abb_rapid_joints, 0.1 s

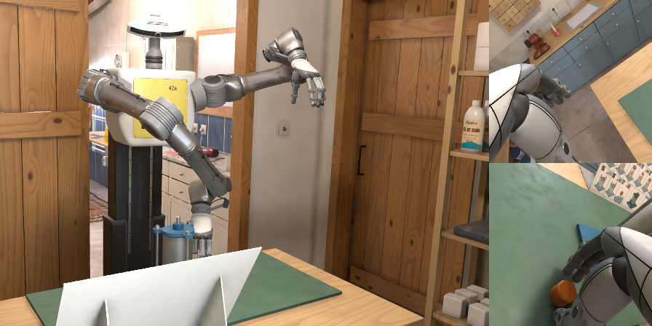R joints 85 8 -118 91 -128 76 -30, 477 -2 37, 0 0 -100, 87 -49 0, 45, tips 14 20 134, 26 82 135, 7 81 135, -11 44 72. L joints 68 97 -39 136 86 -80 62, 521 341 553, 0 0 -100, -100 0 0, 104, tips 9 10 133, 25 -112 135, 7 -113 135, -11 -113 131. Torso joints 933. Base. Camera 1878 -829 626, -81 56 -16, 56 83 4
T_ROB_R: MoveAbsJ [84.6,7.6,-118.3,91.3,-127.5,76.5,-30.5], vmax, fine, tool0;
T_ROB_R: g_MoveTo 45.0;
T_ROB_R: Set_thumb [13.6,20.2,134.0];
T_ROB_R: Set_index [25.5,81.7,135.4];
T_ROB_R: Set_middle [7.0,81.1,135.5];
T_ROB_R: Set_ring [-10.8,43.7,71.6];
T_ROB_L: MoveAbsJ [68.3,96.9,-39.4,136.4,85.9,-79.6,61.9], vmax, fine, tool0;
T_ROB_L: g_MoveTo 103.7;
T_ROB_L: Set_thumb [8.8,9.9,133.1];
T_ROB_L: Set_index [24.9,-112.5,134.8];
T_ROB_L: Set_middle [6.5,-112.5,135.3];
T_ROB_L: Set_ring [-11.4,-113.2,131.3];
Set_torso [933.4];
Set_base [0.0,0.0,0.0];

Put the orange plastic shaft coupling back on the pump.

T_ROB_R: MoveAbsJ [83.9,7.3,-118.6,90.7,-128.0,76.2,-30.4], vmax, fine, tool0;
T_ROB_R: g_MoveTo 44.6;
T_ROB_R: Set_thumb [13.4,20.1,134.0];
T_ROB_R: Set_index [25.5,81.4,134.5];
T_ROB_R: Set_middle [7.0,80.9,135.0];
T_ROB_R: Set_ring [-10.8,43.7,72.0];
Set_base [0.0,0.1,0.0];
